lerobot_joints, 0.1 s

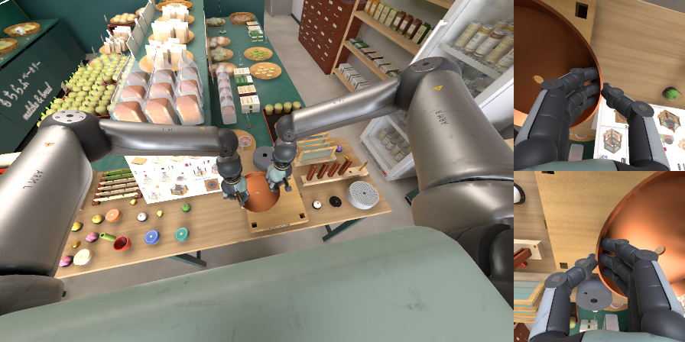R joints 95 32 -123 109 -59 -6 66, 461 -170 161, 0 0 -100, -14 99 0, 0, tips 0 -9 145, 23 11 147, 0 7 146, -23 9 147. L joints 85 11 -110 99 -70 -8 95, 436 9 160, -1 0 -100, -13 99 0, 0, tips 0 8 144, 23 -10 146, 0 -7 147, -23 -11 146. Torso joints 934. Base. Camera 126 -14 808, 54 -11 -84, -19 -98 0
{"right_j1.pos": 94.7, "right_j2.pos": 32.4, "right_j3.pos": -123.1, "right_j4.pos": 108.9, "right_j5.pos": -59.3, "right_j6.pos": -6.0, "right_j7.pos": 65.9, "right_grip.pos": 0, "right_thumb_x.pos": 0.0, "right_thumb_y.pos": -8.9, "right_thumb_z.pos": 144.7, "right_index_x.pos": 23.0, "right_index_y.pos": 10.5, "right_index_z.pos": 146.5, "right_middle_x.pos": 0.0, "right_middle_y.pos": 6.9, "right_middle_z.pos": 146.0, "right_ring_x.pos": -23.0, "right_ring_y.pos": 9.2, "right_ring_z.pos": 146.8, "left_j1.pos": 85.4, "left_j2.pos": 11.1, "left_j3.pos": -109.9, "left_j4.pos": 99.3, "left_j5.pos": -70.0, "left_j6.pos": -7.5, "left_j7.pos": 95.2, "left_grip.pos": 0, "left_thumb_x.pos": 0.0, "left_thumb_y.pos": 8.4, "left_thumb_z.pos": 144.3, "left_index_x.pos": 23.0, "left_index_y.pos": -9.8, "left_index_z.pos": 146.1, "left_middle_x.pos": 0.0, "left_middle_y.pos": -7.2, "left_middle_z.pos": 146.7, "left_ring_x.pos": -23.0, "left_ring_y.pos": -11.4, "left_ring_z.pos": 146.2, "t1.pos": 934.5, "forward.pos": 0.0, "left.pos": 0.0, "turn_left.pos": 0.0}

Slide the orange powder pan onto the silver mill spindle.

{"right_j1.pos": 95.4, "right_j2.pos": 38.4, "right_j3.pos": -124.1, "right_j4.pos": 110.4, "right_j5.pos": -59.8, "right_j6.pos": -6.6, "right_j7.pos": 65.2, "right_grip.pos": 0, "right_thumb_x.pos": 0.0, "right_thumb_y.pos": 2.0, "right_thumb_z.pos": 139.6, "right_index_x.pos": 23.0, "right_index_y.pos": 3.0, "right_index_z.pos": 143.7, "right_middle_x.pos": 0.0, "right_middle_y.pos": 1.3, "right_middle_z.pos": 143.7, "right_ring_x.pos": -23.0, "right_ring_y.pos": 1.3, "right_ring_z.pos": 144.0, "left_j1.pos": 85.1, "left_j2.pos": 4.7, "left_j3.pos": -109.4, "left_j4.pos": 92.3, "left_j5.pos": -70.6, "left_j6.pos": -5.7, "left_j7.pos": 91.3, "left_grip.pos": 0, "left_thumb_x.pos": 0.0, "left_thumb_y.pos": -1.9, "left_thumb_z.pos": 139.3, "left_index_x.pos": 23.0, "left_index_y.pos": -4.1, "left_index_z.pos": 144.0, "left_middle_x.pos": 0.0, "left_middle_y.pos": 0.7, "left_middle_z.pos": 143.7, "left_ring_x.pos": -23.0, "left_ring_y.pos": -5.1, "left_ring_z.pos": 143.7, "t1.pos": 934.0, "forward.pos": 0.0, "left.pos": 0.0, "turn_left.pos": 0.0}
